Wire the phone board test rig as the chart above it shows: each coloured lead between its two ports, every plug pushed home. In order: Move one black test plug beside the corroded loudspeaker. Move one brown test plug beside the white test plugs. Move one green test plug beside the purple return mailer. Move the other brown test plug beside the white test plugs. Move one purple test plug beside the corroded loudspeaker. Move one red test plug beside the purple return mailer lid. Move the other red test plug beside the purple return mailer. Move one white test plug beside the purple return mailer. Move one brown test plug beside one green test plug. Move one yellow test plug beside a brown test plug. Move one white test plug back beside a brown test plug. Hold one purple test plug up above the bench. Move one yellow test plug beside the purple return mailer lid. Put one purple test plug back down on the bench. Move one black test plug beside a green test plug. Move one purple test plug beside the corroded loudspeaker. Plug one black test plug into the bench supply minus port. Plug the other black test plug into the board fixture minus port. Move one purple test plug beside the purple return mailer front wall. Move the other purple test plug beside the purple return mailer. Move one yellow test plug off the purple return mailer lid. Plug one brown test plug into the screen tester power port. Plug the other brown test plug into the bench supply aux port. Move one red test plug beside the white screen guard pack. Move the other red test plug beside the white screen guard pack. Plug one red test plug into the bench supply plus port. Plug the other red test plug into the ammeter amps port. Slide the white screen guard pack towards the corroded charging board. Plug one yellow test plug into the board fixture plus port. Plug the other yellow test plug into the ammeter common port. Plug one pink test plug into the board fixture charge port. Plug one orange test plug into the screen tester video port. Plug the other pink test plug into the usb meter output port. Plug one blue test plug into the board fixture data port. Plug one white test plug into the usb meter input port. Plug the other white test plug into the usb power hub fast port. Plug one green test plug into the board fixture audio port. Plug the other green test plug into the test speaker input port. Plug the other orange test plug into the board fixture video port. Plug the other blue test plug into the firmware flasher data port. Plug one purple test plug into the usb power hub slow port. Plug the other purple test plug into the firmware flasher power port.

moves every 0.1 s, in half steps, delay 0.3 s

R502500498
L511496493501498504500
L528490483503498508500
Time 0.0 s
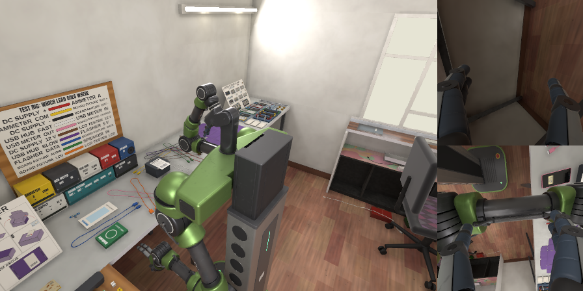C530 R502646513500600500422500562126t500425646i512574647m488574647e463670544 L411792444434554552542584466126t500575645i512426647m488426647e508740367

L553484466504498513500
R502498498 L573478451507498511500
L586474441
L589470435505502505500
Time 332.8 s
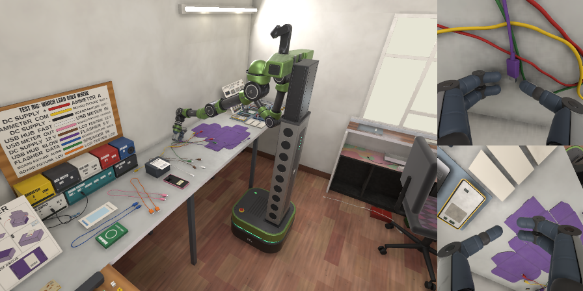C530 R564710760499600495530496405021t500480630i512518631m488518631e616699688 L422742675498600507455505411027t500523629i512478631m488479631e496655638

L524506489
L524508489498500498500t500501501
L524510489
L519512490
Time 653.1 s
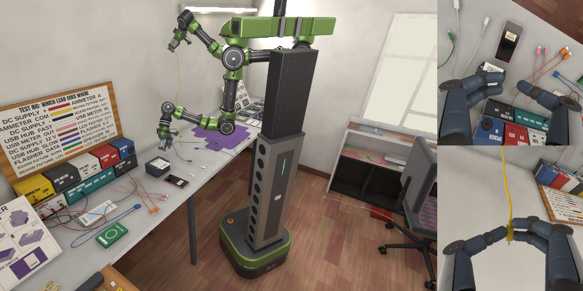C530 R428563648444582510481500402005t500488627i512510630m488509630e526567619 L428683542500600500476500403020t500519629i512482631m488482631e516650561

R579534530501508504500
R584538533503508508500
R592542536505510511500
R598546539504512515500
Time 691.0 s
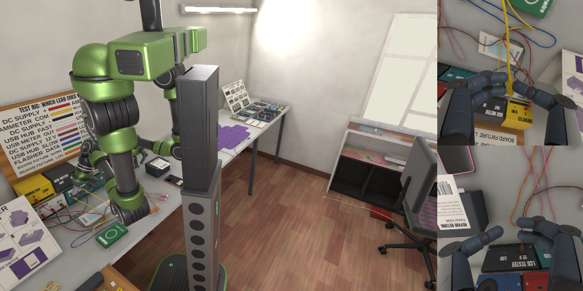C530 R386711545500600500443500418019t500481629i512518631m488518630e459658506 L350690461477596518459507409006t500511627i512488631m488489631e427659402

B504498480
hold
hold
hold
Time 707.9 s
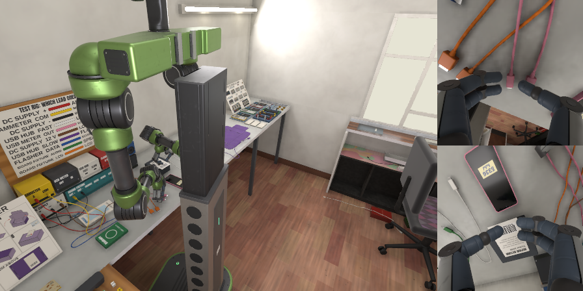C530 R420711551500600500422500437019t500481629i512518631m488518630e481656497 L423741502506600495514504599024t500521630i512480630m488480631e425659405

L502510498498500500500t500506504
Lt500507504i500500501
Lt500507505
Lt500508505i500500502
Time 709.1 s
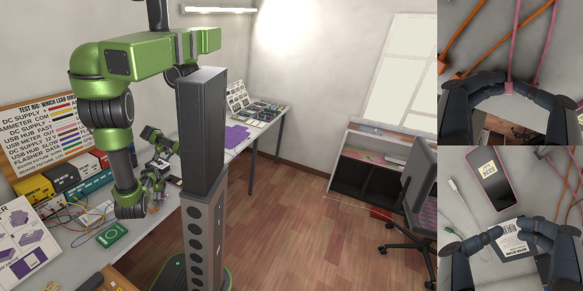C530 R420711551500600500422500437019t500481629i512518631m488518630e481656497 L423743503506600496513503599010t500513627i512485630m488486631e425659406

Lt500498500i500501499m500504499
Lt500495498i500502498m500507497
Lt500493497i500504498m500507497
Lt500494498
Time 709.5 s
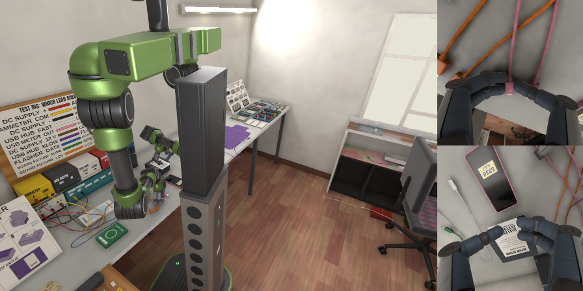C530 R420711550500600500422500437019t500481629i512518631m488518630e481656497 L423743503506600496513503599010t500514627i512488630m488486631e425659406

Li500504499
hold
hold
hold
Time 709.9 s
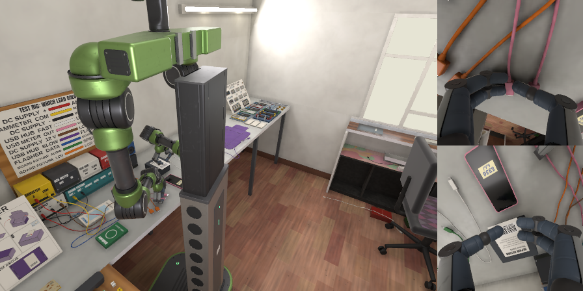C530 R420711551500600500422500437019t500481629i512518631m488518630e481656497 L423744503506600496513503599006t500512626i512488629m488488630e425659406

R492482499503498504500 L501498494
R480462497509494509500 L501490494
R464430497514488516500 L501480494
R452406498520484521500 L501472496
R444390497523484525500 L501462494500504500500
R444388499523484527500 L499452490498510502500
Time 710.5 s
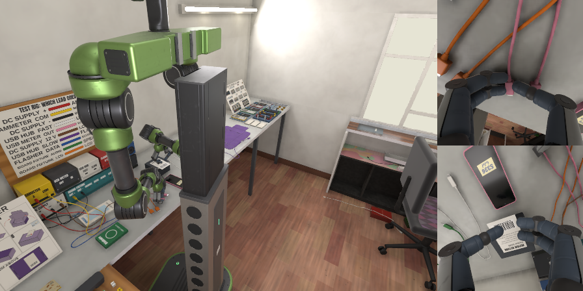C530 R418708551497600503423500436019t500481629i512518631m488518630e482656497 L423743502506600495513504599007t500512627i512488630m488488630e425659406

R452406498519486523500 L495434479497524506500
R464428499514488518500 L490418468496538512500
R478458497 L486414456496556516500
R490478499 L483422443495570522500
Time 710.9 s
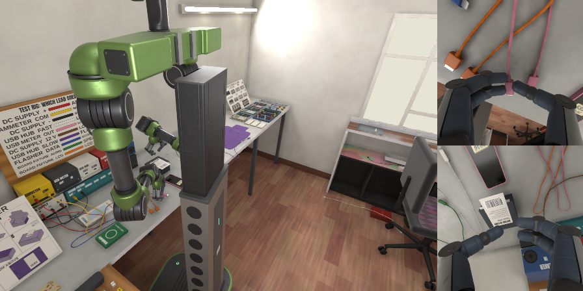C530 R409691551483598514430498429019t500481629i512518631m488518630e484656499 L423737501505600495516504599006t500511627i512488630m488488630e425659404

L480432437497578524500
L478440433499582524500
L478442433501584524500
L479444431503586523500
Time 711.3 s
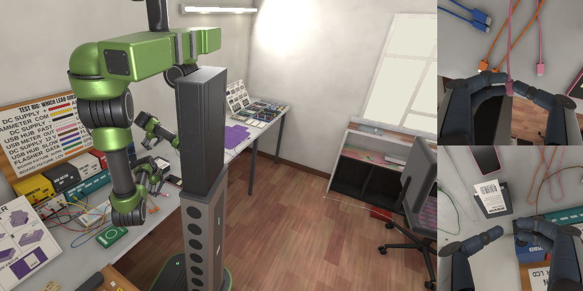C530 R405684551477596517433497426019t500481629i512518631m488518630e483656500 L420724494494600493545509589006t500511627i512488630m488488630e426658398

L477444430507586523500
L477446428509586521500
L477446428511586522500
L475446430514586520500
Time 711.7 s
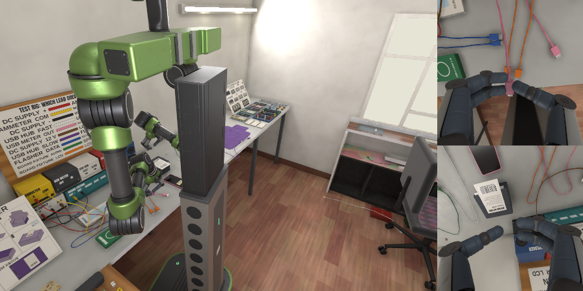C530 R405684551477596517433497426019t500481629i512518631m488518630e483656500 L416715485480598499575516564006t500511627i512488630m488488630e428657388

L475446430516588518500
L474446432518586516500
L478452437517580512500
L481458445515570510500
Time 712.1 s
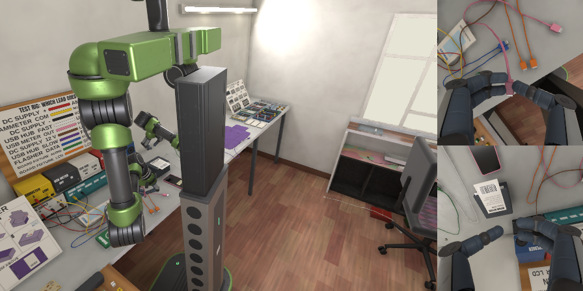C530 R405684551477596517433497426019t500481629i512518631m488518630e483656500 L411705472473594520595524518006t500511627i512488630m488488630e432654376

L485468458511554507500
L490476470509538505500
R500500500 L494486483506522503500
hold
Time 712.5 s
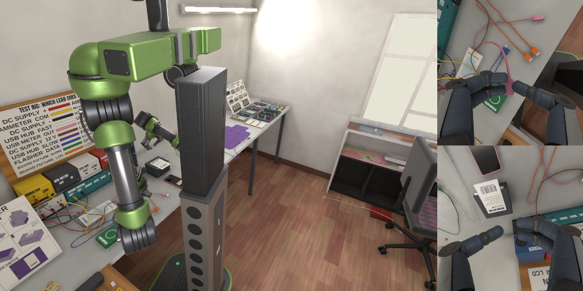C530 R405684551477596517433497426019t500481629i512518631m488518630e483656500 L408697463480589540593531478006t500511627i512488630m488488630e443650369

hold
hold
hold
hold
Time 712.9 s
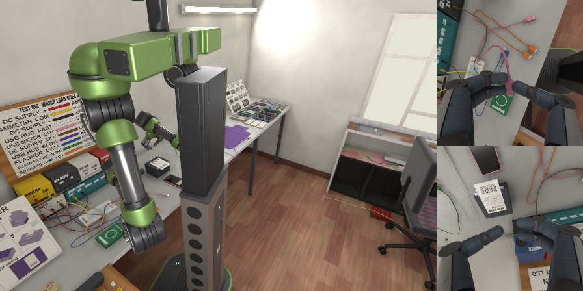C530 R405684551477596517433497426019t500481629i512518631m488518630e483656500 L407695460484588546589533467006t500511627i512488630m488488630e449649370

hold
L500500500
R500500500 L498500500
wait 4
R502508500e502508500 L502508500e498508502
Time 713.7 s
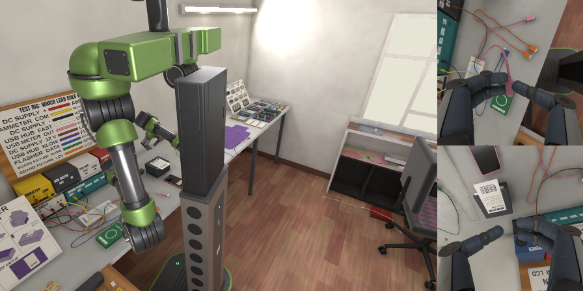C530 R405684551477596517433497426019t500481629i512518631m488518630e483656500 L407695460484588546589533467006t500511627i512488630m488488630e449649370

R502522500e502522500 L502522500e498522502
R502540500e502538498 L500540500e498540502
R500556500e504548499 L500556500e500550500
R500564500e504552499 L500562500e500554500
R500564500e504554499 L500562500e500554500
R500558500e502554498 L502558500e500554500
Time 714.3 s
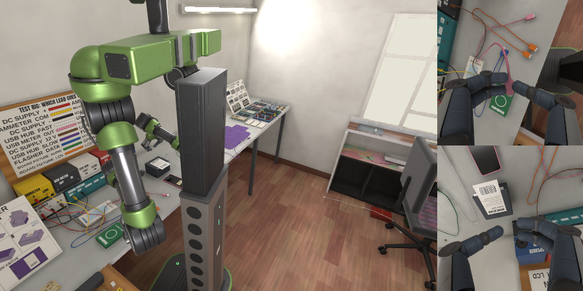C530 R405687551477596517433497426019t500481629i512518631m488518630e483659500 L407698460484588545589533467006t500511627i512488630m488488630e449652370

R500554500e502554500 L502554500e500554500
R502552500e502554500 L502554500e500554500
R502552500e502554500 L500552500e500554500
R502552500e502554500 L500552500e500554500
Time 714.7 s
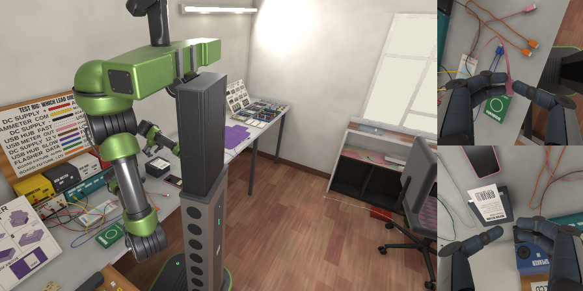C530 R405697551477596517433497426019t500481629i512518631m488518630e484667500 L406708460484588545589533467006t500511627i512488630m488488630e449661370

R500550500e500554500 L500550500e500554502
R500542500e498554502 L500542500e500554502
R500526500e498542502 L500528500e500542502
hold
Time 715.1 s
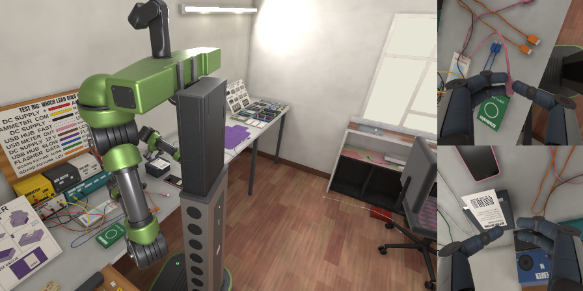C530 R405706551477596517433497426019t500481629i512518631m488518630e484676500 L407717460484588546589533467006t500511627i512488630m488488630e449669370

hold
L502500498
hold
hold
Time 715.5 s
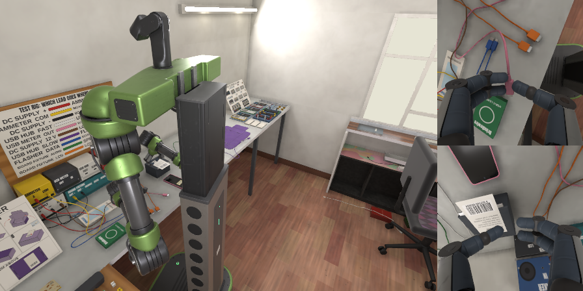C530 R405711551477596517433497426019t500481629i512518631m488518630e483683500 L406722460484588546589533467006t500511627i512488630m488488630e449677370

hold
L489502507501510504500
L478504513503520508500
L461504523504528515500
L452506532506532519500
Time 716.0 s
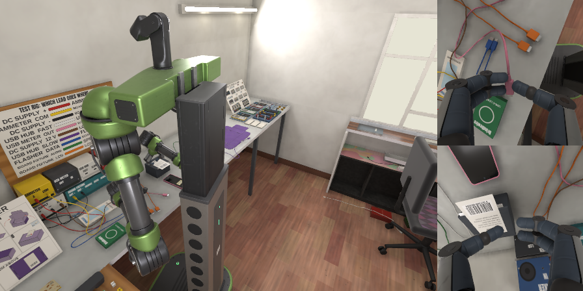C530 R405711551477596517433497426019t500481629i512518631m488518630e483683500 L407722460484588546589533467006t500511627i512488630m488488630e449677370

L441506539505536523500
L434506542507540527500
L426506545504544531500
L422508544502548533500
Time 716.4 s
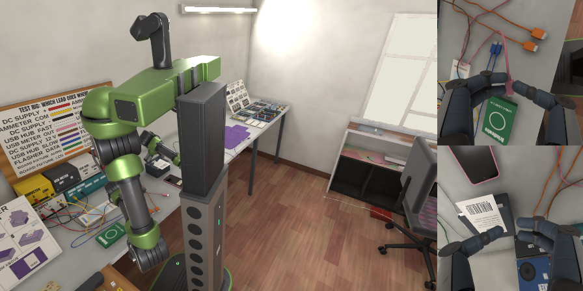C530 R405711551477596517433497426019t500481629i512518631m488518630e483683500 L402723463485586549581539457006t500511627i512488630m488488630e447679375

L417508546498554534500
L415506546493558535500
L412504545489562537500
L407504547483564536500
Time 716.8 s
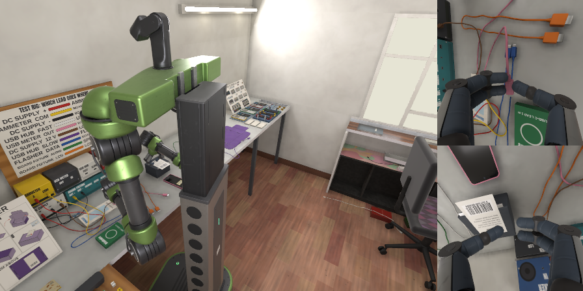C530 R405711551477596517433497426019t500481629i512518631m488518630e483683500 L390724470484581556562552441006t500511627i512488630m488488630e442682384

L405504548478566533500
L405502550472566531500
L407502551466564526500
L409500551463562521500
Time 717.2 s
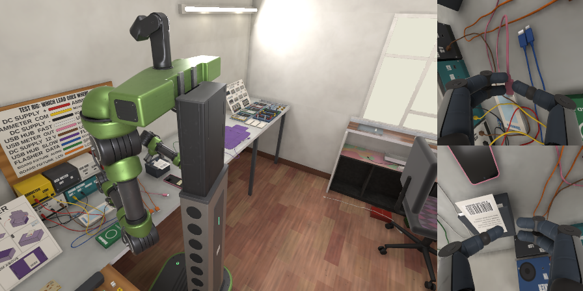C530 R405711551477596517433497426019t500481629i512518631m488518630e483683500 L376725478488581557527558423006t500511627i512488630m488488630e433685395

R502500498 L415498552460558517500
L419496550456554511500
L427496547457548507500
L432496546459544505500
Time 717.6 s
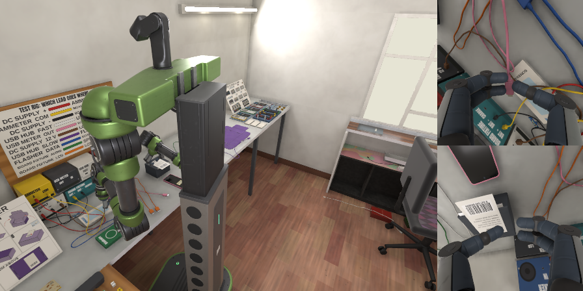C530 R405711551477596517433497426019t500481629i512518631m488518630e483683500 L360726486494589546488545411006t500511627i512488630m488488630e419685411

L433496548465542506500
L431498550473540507500
L431506550481536508500
L431514548489532509500
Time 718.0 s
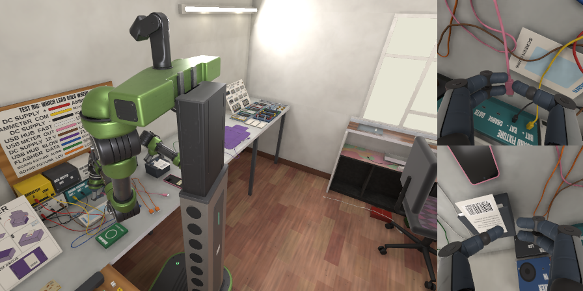C530 R405712551477596517433497426019t500481629i512518631m488518630e483683500 L347726494500597524461523411006t500511627i512488630m488488630e406681428

L436524542493526507500
L443528535497520506500
L452532530
L461530523
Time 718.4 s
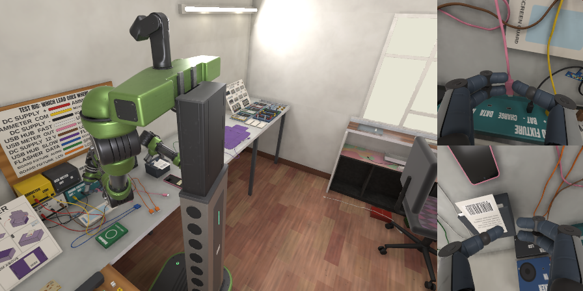C530 R405712551477596517433497426019t500481629i512518631m488518630e483683500 L336727502501599511442509419006t500511627i512488630m488488630e398674441

L474520515
L487510506
hold
L500500498502500502500
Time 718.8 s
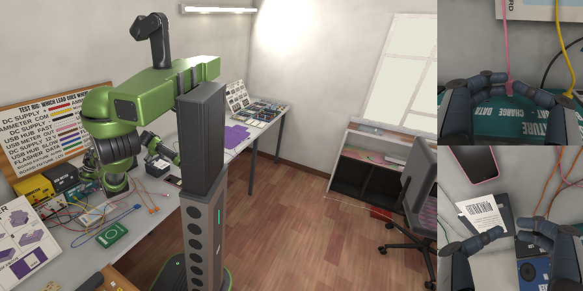C530 R405712551477596517433497426019t500481629i512518631m488518630e483683500 L327732507500600509435507425006t500511627i512488630m488488630e392668447

L502498498
hold
hold
hold
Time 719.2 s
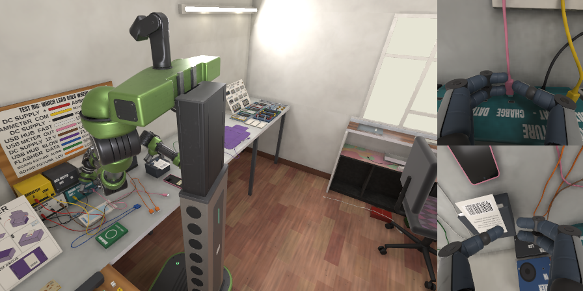C530 R405712551477596517433497426019t500481629i512518631m488518630e483683500 L326734508500600509435507425006t500511627i512488630m488488630e390667449

hold
hold
hold
L501498496
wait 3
L498496498502500498500
L494492499504502497500
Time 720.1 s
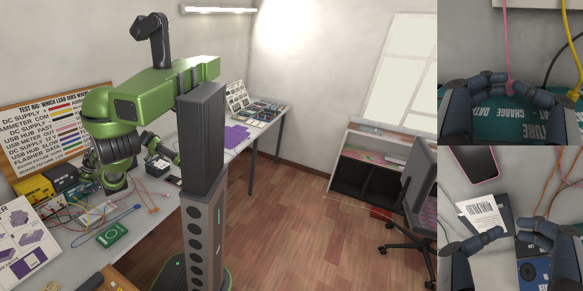C530 R405712551477596517433497426019t500481629i512518631m488518630e483683500 L326734508499600510435507425006t500511627i512488630m488488630e391667448

L492492499505502495500
L492492501505502495500
L494496501
L494496503
L492498503502500500500
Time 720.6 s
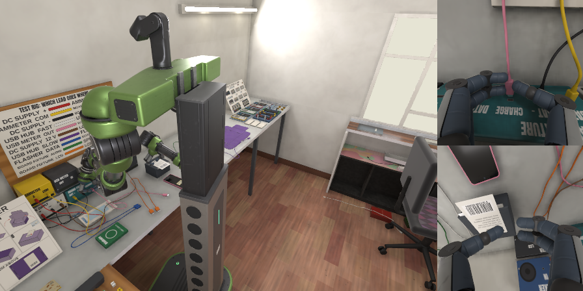C530 R405712551477596517433497426019t500481629i512518631m488518630e483683500 L325733508501599511434509425006t500511627i512488630m488488630e390667448

L491498505
hold
hold
L498498500
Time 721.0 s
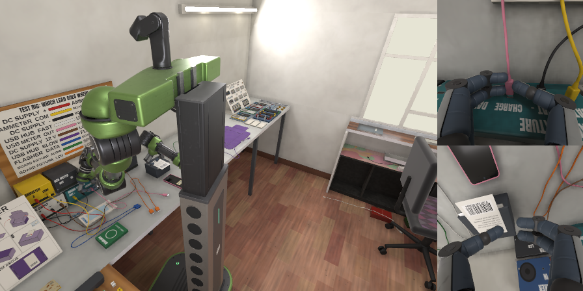C530 R405712551477596517433497426019t500481629i512518631m488518630e483683500 L324733509502599512434511425006t500511627i512488630m488488630e389666449

hold
hold
hold
hold
hold
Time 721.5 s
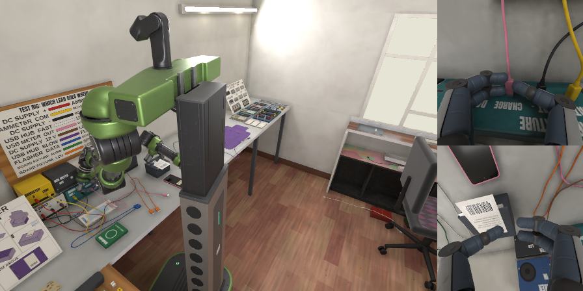C530 R405711551477596517433497426019t500481629i512518631m488518630e483683500 L323733509502599513434511426006t500511627i512488630m488488631e388665449

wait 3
L498496500509500493500
L498496500516500486500
L496496499520500482500
L496498501518500484500
L494498501
L494498503
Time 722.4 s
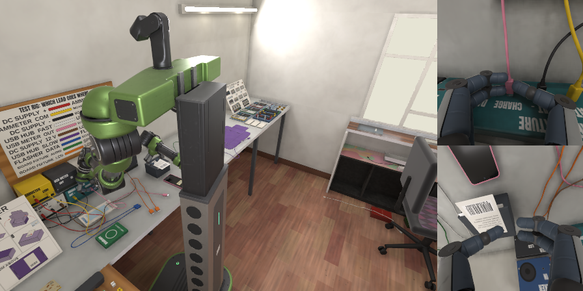C530 R405712551477596517433497426019t500481629i512518631m488518630e483683500 L323733510505599516435516426006t500511627i512488630m488488631e387666448

L494498503495500505500
L491498505489500511500
L489496507491500509500
L487494508498500504500
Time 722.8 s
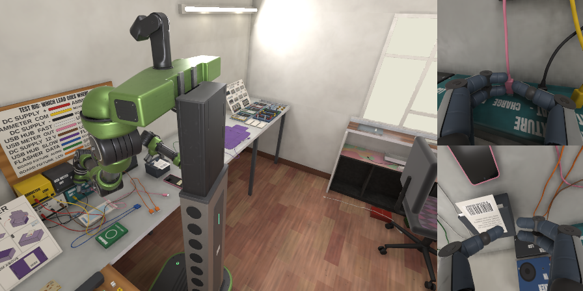C530 R405711551477596517433497426019t500481629i512518631m488518630e483683500 L323733510512597523436525427006t500511627i512488630m488488631e386666446

L485494508502500500500
L483494508502500498500
L483494508
R498500500
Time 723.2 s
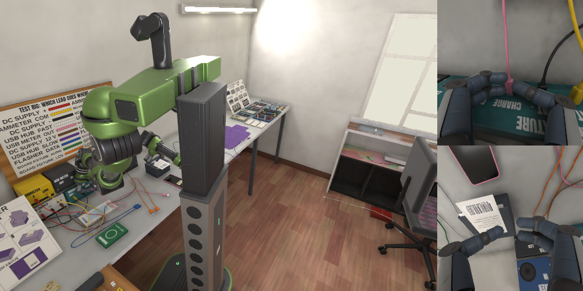C530 R405711551477596517433497426019t500481629i512518631m488518630e483683500 L322733510508598520435520426006t500511627i512488630m488487631e386665448

hold
L487494504
L494494501
L498496498
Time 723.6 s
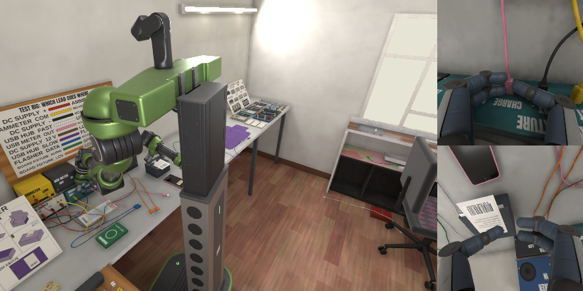C530 R405711551477596517433497426019t500481629i512518631m488518630e483683500 L322733510506598521435520427006t500511627i512488630m488487631e386665448

L501496496
hold
hold
L498498498
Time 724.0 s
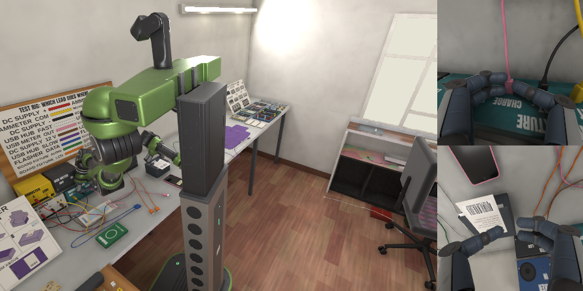C530 R405711551477596517433497426019t500481629i512518631m488518630e483683500 L322733511506598521435520427006t500511627i512488630m488487631e387666447

hold
hold
hold
Lt500495498i500505498m500507497
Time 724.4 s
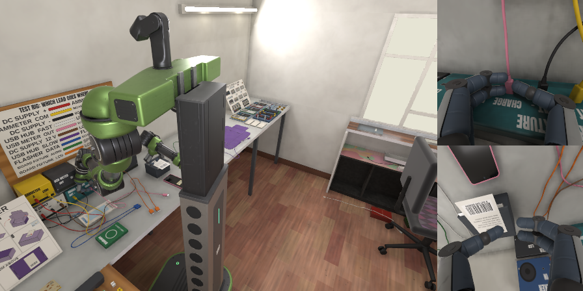C530 R405712551477596517433497426019t500481629i512518631m488518630e483683500 L322733510506598521435520427006t500511627i512488630m488487631e387666447

Lt500498499i500502499m500504498
Lt500504501i500497500m500498499
Lt500508502i500494500m500495499
Lt500508502i500493500m500494499
Lt500508502i500495501m500495500
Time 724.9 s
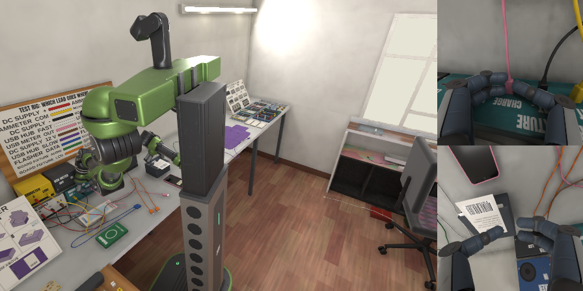C530 R405712551477596517433497426019t500481629i512518631m488518630e483683500 L322733510506598521435520427007t500511627i512488630m488487631e387666447

Lm500498501
Lt500507502
hold
Lt500506503
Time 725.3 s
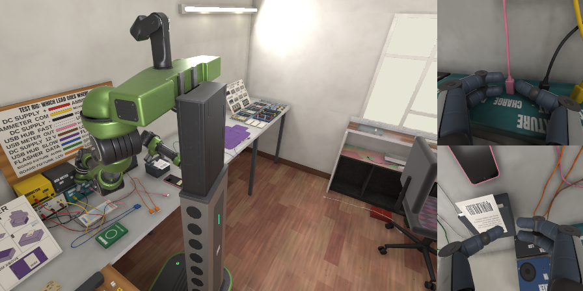C530 R405711551477596517433497426019t500481629i512518631m488518630e483683500 L322733511506597521435520427018t500517628i512482630m488482630e387666447

L499500496t500506503
hold
L499500494
L503496492
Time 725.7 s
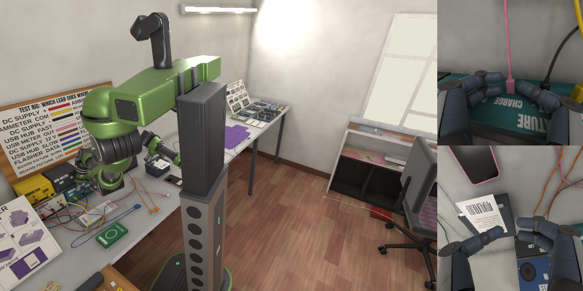C530 R405712551477596517433497426019t500481629i512518631m488518630e483683500 L322733511506597522435521427021t500519628i512481631m488482631e387666447

L510490487
L525476477
L541460467
L556438457498500502500t500499500
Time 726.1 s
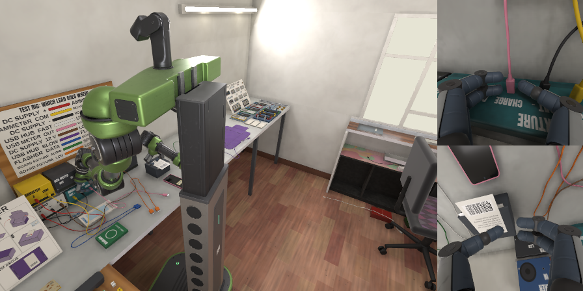C530 R405712551477596517433497426019t500481629i512518631m488518630e483683500 L322732510507598521435520427023t500521630i512481631m488482631e387666447

L566424444495498507500t500496499
L569420430490496517500
L566424424485494526500t500497499
L555438430485494526500
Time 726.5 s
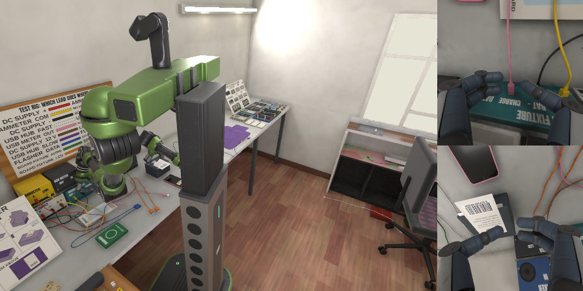C530 R404712551477596517433497426019t500481629i512518631m488518630e483683500 L328726505507598520435520426025t500524631i512481631m488482631e391670443

L541452445487496523500t500499499
L525470465
L512486481
hold
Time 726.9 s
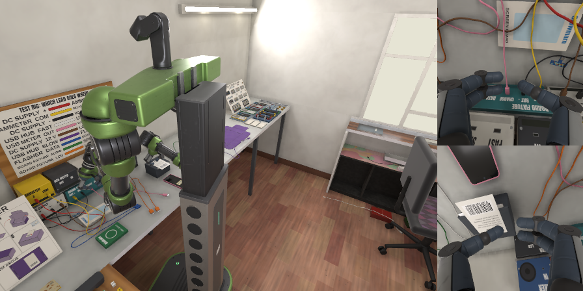C530 R405711551477596517433497426019t500481629i512518631m488518630e483683500 L338714494494599513436506424022t500520630i512481631m488482631e402678434

hold
hold
B499500500
B491502500
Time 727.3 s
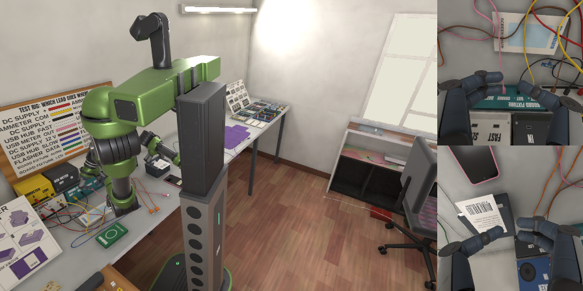C530 R405712551477596517433497426019t500481629i512518631m488518630e483683500 L340712491490599511436502423021t500520629i512481631m488482631e406680431

B480506500
B473508500
R509494491502500502500 B477506500
hold
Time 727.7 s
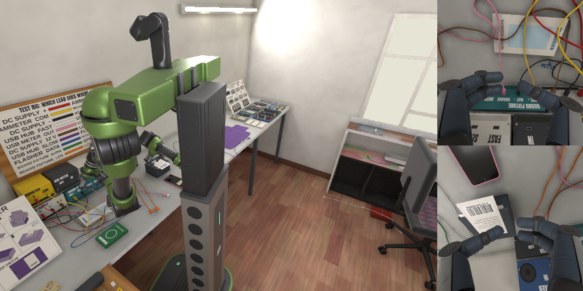C530 R406712550477596517433497426019t500481629i512518631m488518630e484683500 L341712490490599510436502423021t500520629i512481631m488482631e407680430

hold
hold
L489506507
hold
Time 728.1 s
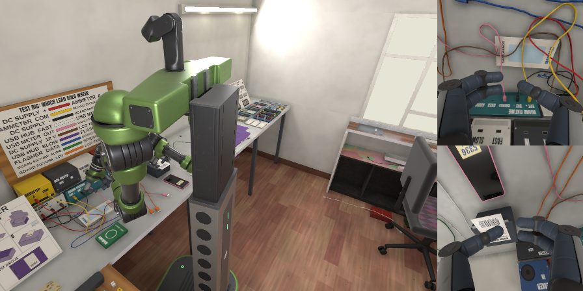C530 R415711544476595518433497426019t500481629i512518631m488518630e492683494 L350710484489599511436502423021t500520629i512481631m488482631e414680425

hold
hold
hold
hold
